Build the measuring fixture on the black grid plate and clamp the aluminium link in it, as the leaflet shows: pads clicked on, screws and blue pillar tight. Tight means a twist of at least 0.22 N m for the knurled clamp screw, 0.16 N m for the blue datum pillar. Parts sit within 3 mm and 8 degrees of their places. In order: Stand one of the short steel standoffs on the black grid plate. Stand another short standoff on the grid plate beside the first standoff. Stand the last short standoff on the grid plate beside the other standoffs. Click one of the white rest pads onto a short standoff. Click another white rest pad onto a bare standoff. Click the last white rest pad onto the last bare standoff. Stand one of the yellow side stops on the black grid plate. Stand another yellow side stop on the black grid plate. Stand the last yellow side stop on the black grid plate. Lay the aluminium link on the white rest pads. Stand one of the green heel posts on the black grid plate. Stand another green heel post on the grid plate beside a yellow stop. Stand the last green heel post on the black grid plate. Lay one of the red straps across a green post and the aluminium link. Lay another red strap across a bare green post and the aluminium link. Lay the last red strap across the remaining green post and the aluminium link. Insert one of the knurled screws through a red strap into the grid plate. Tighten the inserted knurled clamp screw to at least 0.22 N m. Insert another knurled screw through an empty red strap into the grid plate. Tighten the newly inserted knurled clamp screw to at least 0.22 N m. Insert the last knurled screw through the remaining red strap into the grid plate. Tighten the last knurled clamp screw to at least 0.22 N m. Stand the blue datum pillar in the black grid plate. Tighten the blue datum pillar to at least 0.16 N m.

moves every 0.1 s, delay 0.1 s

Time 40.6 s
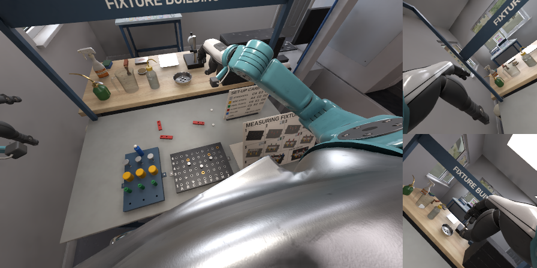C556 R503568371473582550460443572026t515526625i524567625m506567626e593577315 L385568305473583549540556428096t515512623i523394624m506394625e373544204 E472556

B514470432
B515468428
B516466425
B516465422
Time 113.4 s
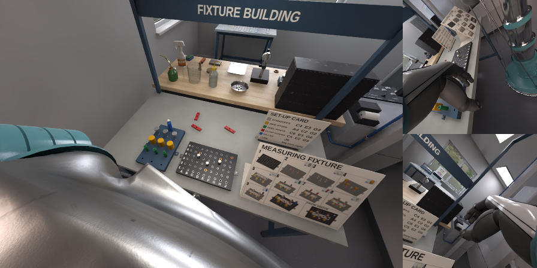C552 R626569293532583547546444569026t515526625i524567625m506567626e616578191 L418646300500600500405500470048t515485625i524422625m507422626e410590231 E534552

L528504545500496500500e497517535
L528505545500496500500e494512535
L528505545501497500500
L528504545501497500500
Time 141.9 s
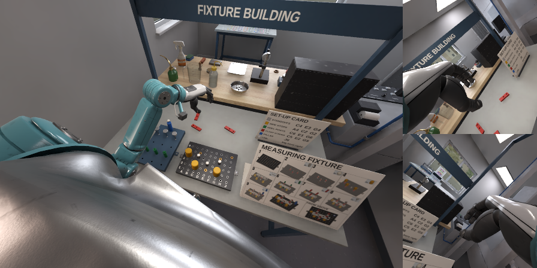C552 R626569293532582547546443569026t515526625i524567625m506567626e616578191 L504592363531590530436543437048t515485624i524422625m507421626e436605294 E534552

L515454508507488494500
L514458508507490495500
L510470506505493496500
L504486502
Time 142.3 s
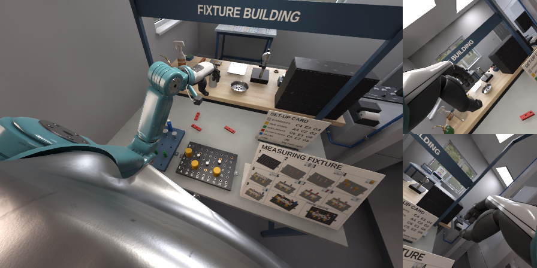C552 R626569293532583547546443569026t515526625i524567625m506567626e616578191 L510573368532584544451554432048t515485624i524422625m507421626e449603303 E534552

L500497500501499500500
hold
hold
B500498501
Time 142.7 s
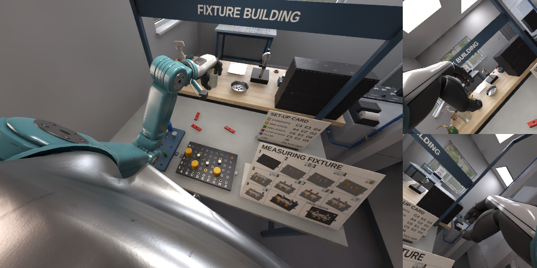C552 R626569293532582547546443569026t515526625i524567625m506567626e616578191 L511569368531582547454557431048t515485624i524422625m507421626e452602305 E534552

B499494505
B497488512
B495481518
B494474524
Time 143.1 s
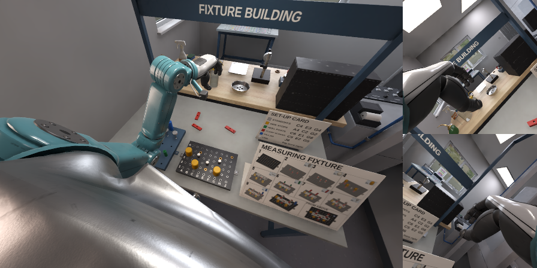C552 R626569293532583547546444569026t515526625i524567625m506567626e616578190 L511569368531583547454556431048t515485624i524422625m507421626e452602304 E534552

B493468529
B492462535
B491456540
B490451545
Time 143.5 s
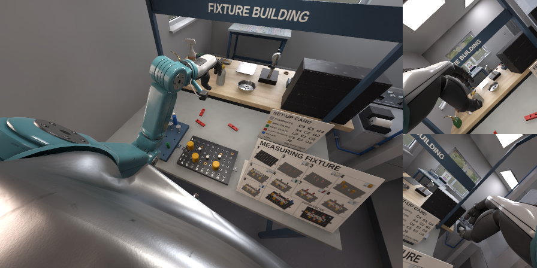C552 R626569293532583547546444569026t515526625i524567625m506567626e616578191 L511569368532582547454557431048t515485624i524422625m507421626e452602305 E534552

B489447549
B489443552
B489440556
B488436559
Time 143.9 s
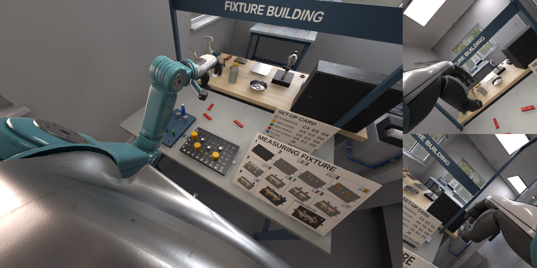C552 R626569293532583547546444569026t515526625i524567625m506567626e616578191 L511569368532582547454557432048t515485624i524422625m507421626e452602305 E534552

B487433561
B487431563
B488431564
B488430565
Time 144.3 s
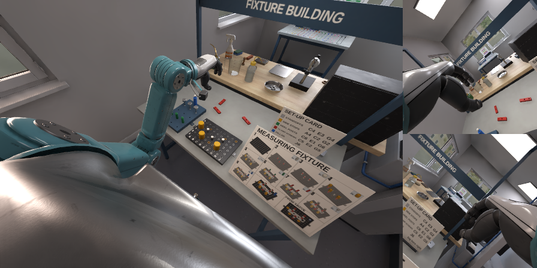C552 R626569293532582547546443569026t515526625i524567625m506567626e620578191 L511569368532582547454557432048t515485624i524422625m507421626e453602301 E534552

L501501502 B487430565
B487430565
B487431563
B487433561
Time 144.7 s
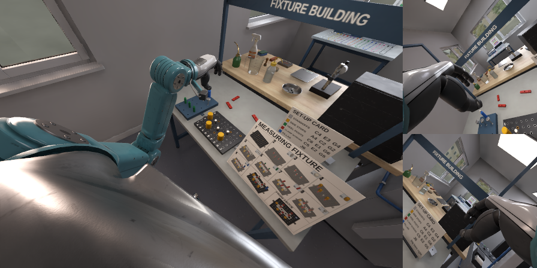C552 R626569293532583547546443569026t515526625i524567625m506567626e620578191 L511569368532582547454557432048t515485624i524422625m507421626e453602301 E534552

B488436559
B489439556
B489443553
B489447549
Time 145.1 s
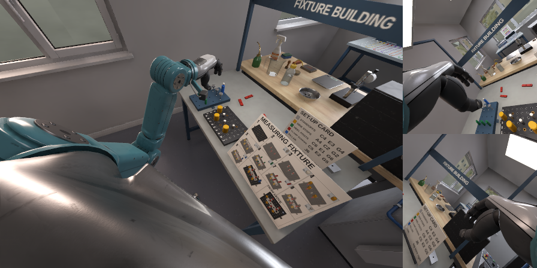C552 R626569293532583547546444569026t515526625i524567625m506567626e619578191 L511569368532582547454557432048t515485624i524422625m507421626e452602302 E534552

B490452545
B491457540
B492462535
B493468530
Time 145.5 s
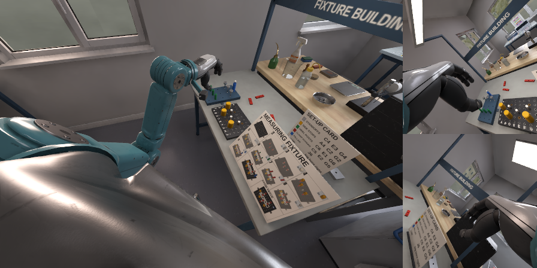C552 R626569293532583547546443569026t515526625i524567625m506567626e616578191 L511569368531582547454557432048t515485624i524422625m507421626e451602305 E534552

B494474524
B496480518
B497487512
B498494507
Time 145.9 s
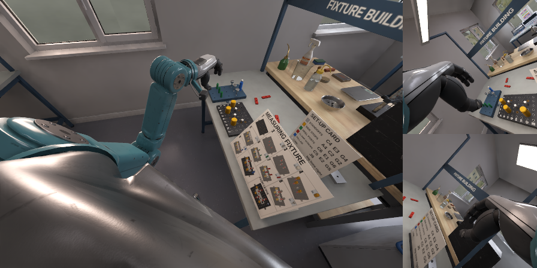C552 R626569293532582547546443569026t515526625i524567625m506567626e616578191 L511569368531582547454557432048t515485624i524422625m507421626e451602305 E534552

B499497505
B499494509
B498487518
B498480528
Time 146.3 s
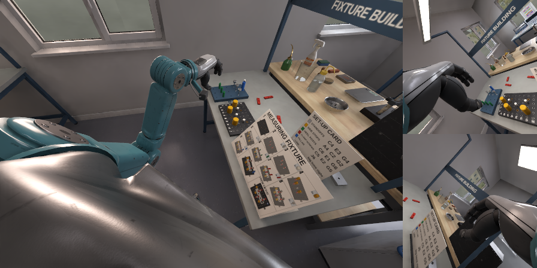C552 R626569293532583547546443569026t515526625i524567625m506567626e617578190 L511569368532583547454557431048t515485624i524422625m507421626e452602304 E534552

B497474537
B496469545
B496464553
B496459560
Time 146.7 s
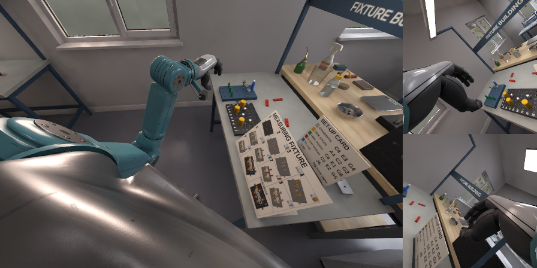C552 R626569293532583547546444569026t515526625i524567625m506567626e619578192 L511569368532582547454557431048t515485624i524422625m507421626e452602302 E534552

B496455566
B496452571
B496450574
B496448577
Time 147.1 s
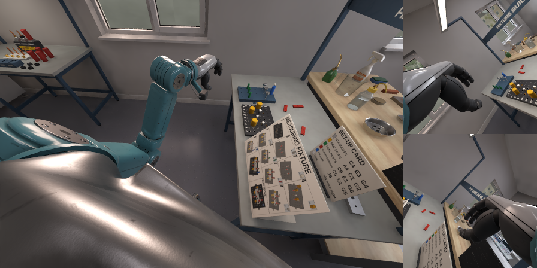C552 R626569293532583547546444569026t515526625i524567625m506567626e616578191 L511569368532582547454557432048t515485624i524422625m507421626e452602305 E534552

B496446579
B495446580
B495446580
B496447579
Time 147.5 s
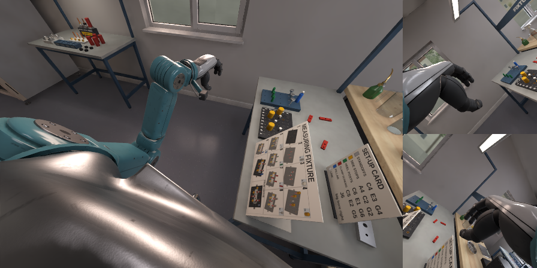C552 R626569293532583547546444569026t515526625i524567625m506567626e616578191 L511569368532582547454557432048t515485624i524422625m507421626e451602305 E534552

B496449576
B496452571
B496455566
B496458561
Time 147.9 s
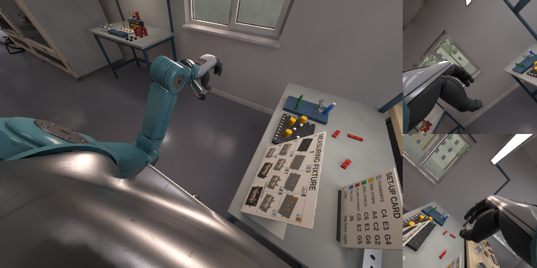C552 R626569293532583547546444569026t515526625i524567625m506567626e616578191 L511569368532582547454557432048t515485624i524422625m507421626e451602305 E534552

B496463555
B496468548
B497474539
B498480530
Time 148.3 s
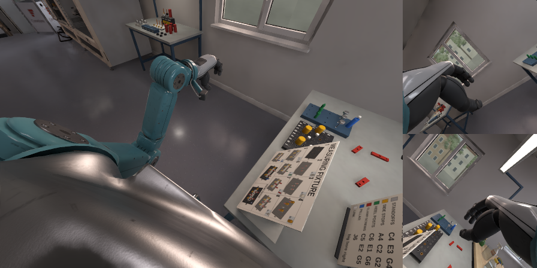C552 R626569293532583547546444569026t515526625i524567625m506567626e616578191 L511569368531582547454557432048t515485624i524422625m507421626e451602305 E534552

B498486521
B499492513
hold
hold
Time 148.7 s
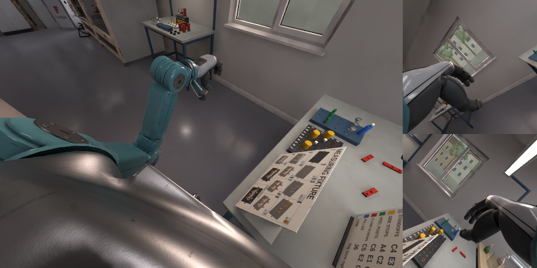C552 R626569293532582547546443569026t515526625i524567625m506567626e616578191 L511569368531582547454557432048t515485624i524422625m507421626e451602305 E534552

hold
hold
hold
E495499
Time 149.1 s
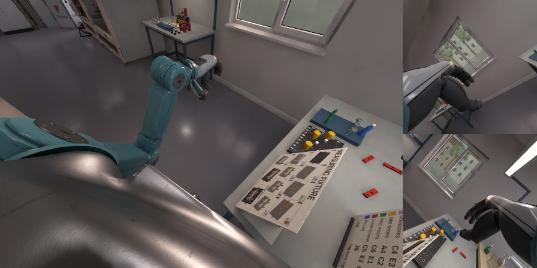C552 R626569293532583547546443569026t515526625i524567625m506567626e616578191 L511569368531583547454556431048t515485624i524422625m507421626e452602305 E534552

E479497
E453493
E421489
E391486
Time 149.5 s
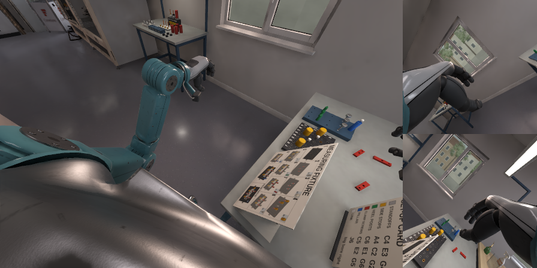C551 R617569307526583550537443574026t515526625i524567625m506567626e620578204 L495570368526583550463557426048t515485624i524422625m507421626e443603298 E527551

E367483
E352480
E345479
E348480
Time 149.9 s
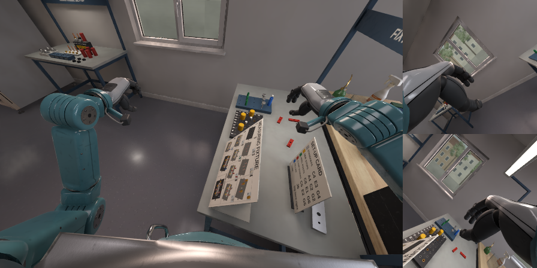C547 R557571357494583556491443582026t515526625i524567625m506567626e615580272 L421571342494583556509557418048t515485624i524422625m507421626e416604255 E494547

E360481
E381484
E409488
E442492
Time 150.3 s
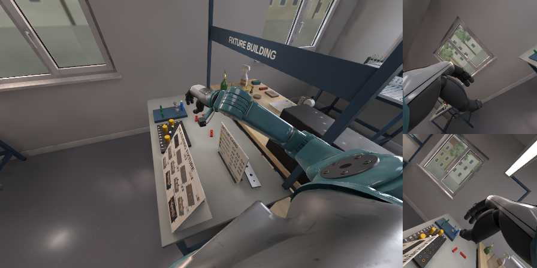C542 R476572365464583543447443563026t515526625i524567625m506567626e571581328 L372573276463583543553557437048t515485624i524422625m507421626e416606201 E460542

hold
hold
hold
hold
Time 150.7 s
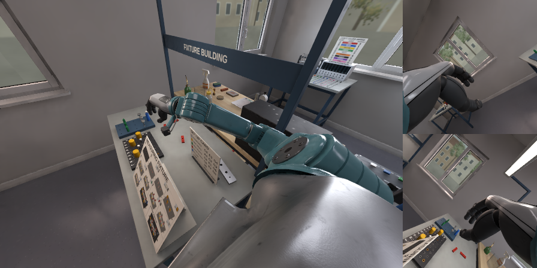C541 R456573360458582538438443554026t515526625i524567625m506567626e556582337 L366573256458583537562557445048t515485624i524422625m507421626e421606189 E452541

hold
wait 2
R500503500e498508498 L500503500e499503498
R500511500e494521495 L500511500e497509496
R500520500e492532493 L500520500e496517494
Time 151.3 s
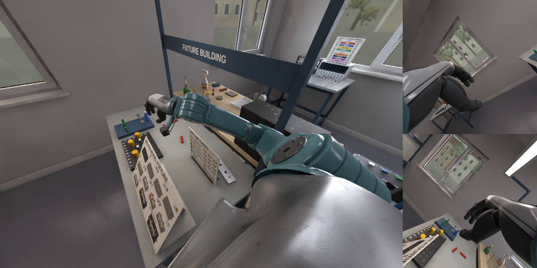C541 R456573360458582537438443554026t515526625i524567625m506567626e555585336 L366573256457582537562557446048t515485624i524422625m507421626e421607188 E452541

R499525500e492537492 L499525500e497522494
R499526500e492537491 L500526501e498522494
R500524500e493535492 L500524500e498521494
R501519500e492531495 L500519500e495519497
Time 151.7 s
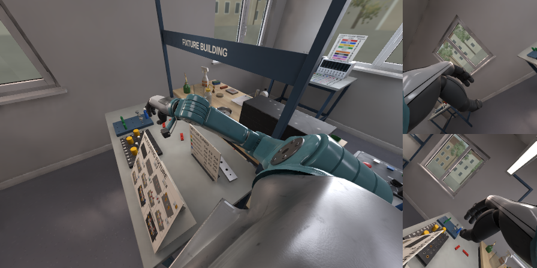C541 R457574359458583537438444554026t515526625i524567625m506567626e553591332 L367575256458583537562556445048t515485624i524422625m507421626e421607184 E452541

R501511500e490525497 L500511500e492514500
Re492514498 Le494505500
hold
hold
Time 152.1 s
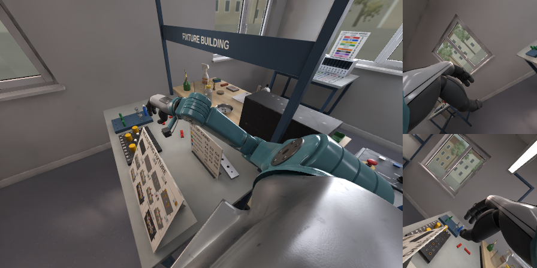C541 R458572358458582537438443554026t515526625i524567625m506567626e551592330 L368573255457582537562557446048t515485624i524422625m507421626e419605184 E452541

L501501499
hold
Re495506496
Re486515488
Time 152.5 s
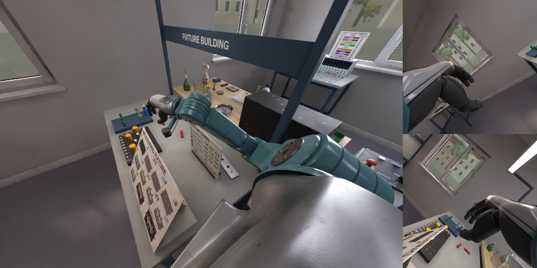C541 R458573358458582537438443554026t515526625i524567625m506567626e551592330 L368573255457582537562557446048t515485624i524422625m507421626e420605183 E452541

Re478521481
Re475522478
Re473520477
Re472518476
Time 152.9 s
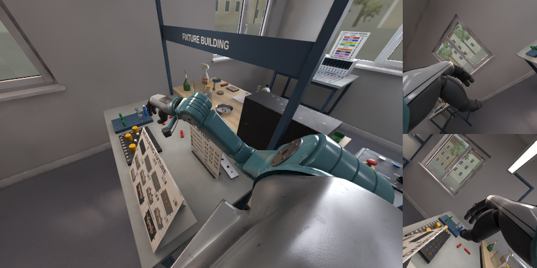C541 R458573358457583537438443554026t515526625i524567625m506567626e540602321 L368573255457582537562557446048t515485624i524422625m507421626e419605184 E452541

Re472515476
Re480509483
hold
hold
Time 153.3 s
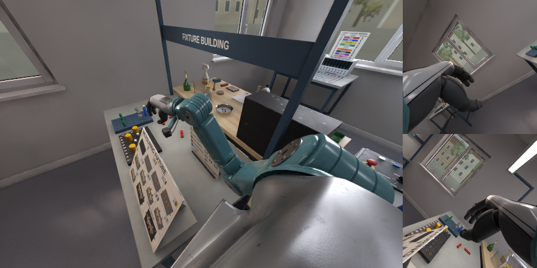C541 R458573358457582537438443554026t515526625i524567625m506567626e533606314 L368573255457583537562557446048t515485624i524422625m507421626e420605184 E452541

R513503513498496495500t500499500i500502500m501501500
R526505525497491491500t500493500i500507500m501507500
R534506531496489489500t500488500i500512500m500512500
R535506532496488488500t500484500i500516500m500516500
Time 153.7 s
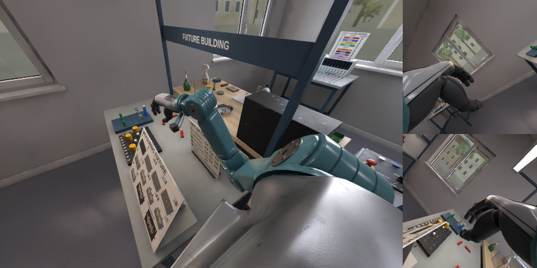C541 R465574365462587532429451550034t515523625i524571625m507572626e541601321 L368573255458582537562557446048t515485624i524422625m507421626e420605183 E452541

R535505531497488488500t500486500i500513500m500513500e525479523
R534505531498488488500e521479520
R534506531499488487500t500496500e519477519
R534506532499488487500
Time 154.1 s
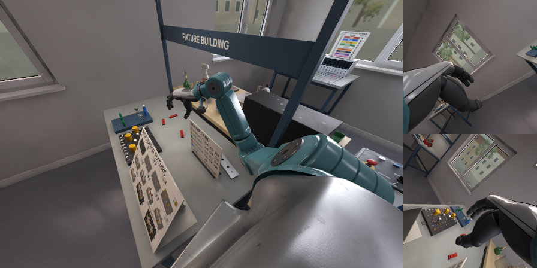C541 R480577378474594522414467538064t515507625i524586625m507586626e550592330 L368573255458582537562557446048t515485624i524422625m507421626e420605184 E452541

R534506531500489487500
R534507531501489487500
R534507531501489487500
R534507530502488487500
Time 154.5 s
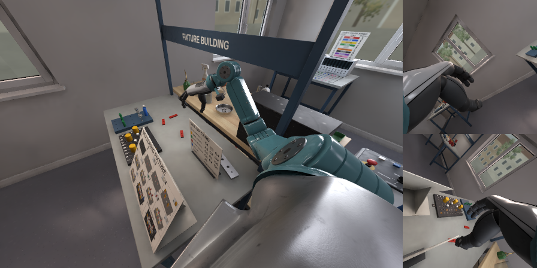C541 R493580390486597520405482524065t515506625i524586625m507587626e556584336 L368573255458582537562557446048t515485624i524422625m507421626e420605183 E452541

R534506530503488487500
R535508529503488488500
R535514526503488489500
R535521521503489489500
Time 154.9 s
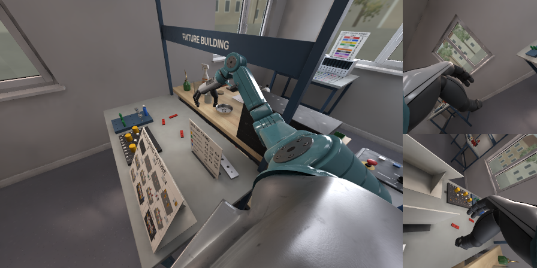C541 R508583403500598521400499506065t515506625i524587625m507587626e559572341 L368573255457582537562557446048t515485624i524422625m507421626e420605183 E452541

R530529511502490492500
R524535500501492495500
R518539491500494498500
R514539486498495500500
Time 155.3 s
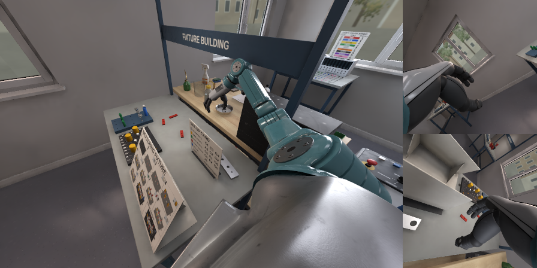C541 R522596407508597525401511490065t515506625i524587625m507587626e565573339 L368573255458583537562557446048t515485624i524422625m507421626e420605183 E452541

R511540484497496501500
R511540483497496501500e507522484
R512539481497496500500
R514537479496495500500
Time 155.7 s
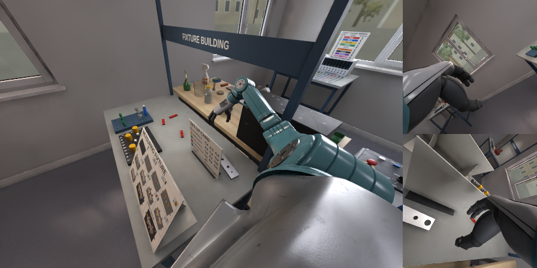C541 R526611401506597522402509484065t515506625i524587625m507587626e568579334 L368573255458583537562556446048t515485624i524422625m507421626e420605183 E452541

R516535477495495501500
R517533476495495501500
R517532474495494501500
R518531474495493500500
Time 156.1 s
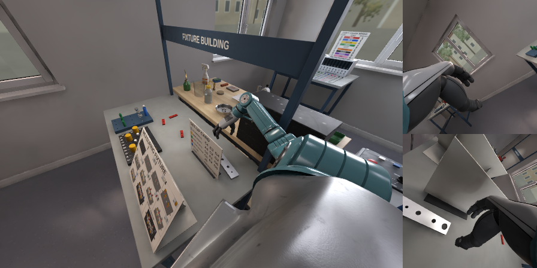C541 R534628390503599515403506475065t515506625i524587625m507587626e574587324 L368573255458582537562557446048t515485624i524422625m507421626e419605183 E452541

R518532474495493500500
R518532474495494500500
R518532473495494500500
R517531474495494501500
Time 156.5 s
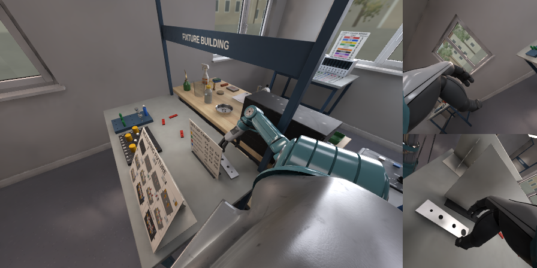C541 R542642379501600509406504466065t515506625i524587625m507587626e577591318 L368573255458583537562557446048t515485624i524422625m507421626e420605183 E452541

R517531474494494500500
R517530475495494500500
R515528481496496500500
R512523488497498500500
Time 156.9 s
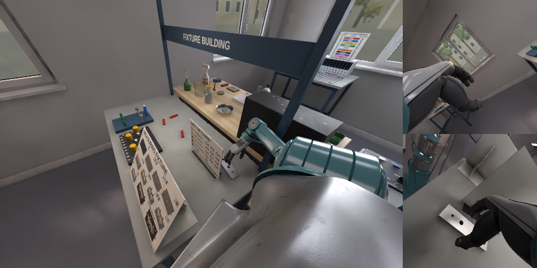C541 R549654369500600502410501457065t515506625i524587625m507587626e580594314 L368574255458583537562556446048t515485624i524422625m507421626e421605184 E452541

R510516494
R508510497
hold
hold
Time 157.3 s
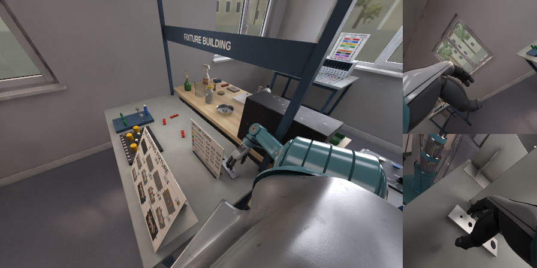C541 R550658367500600501410501456065t515506625i524587625m507587626e580594314 L368574255458583537562556446048t515485624i524422625m507421626e422605184 E452541

hold
R502505503
R495506507
R486505514
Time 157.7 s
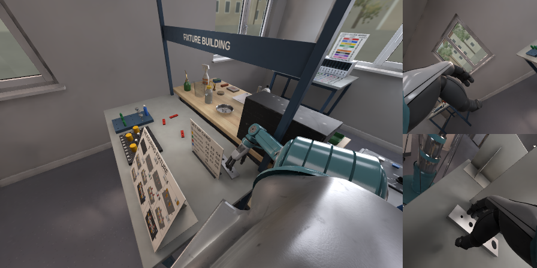C541 R548659368500600500410500456065t515506625i524587625m507587626e578594315 L368574255458583537562556446048t515485624i524422625m507421626e421605184 E452541

R479503518
R478501514
R483500509
R492500505
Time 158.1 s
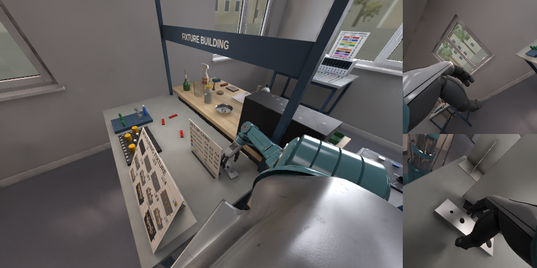C541 R540660373500600500410500456065t515506625i524587625m507587626e571594320 L368573255458583537562556446048t515485624i524422625m507421626e420605184 E452541

R498501503
hold
R499500500
hold
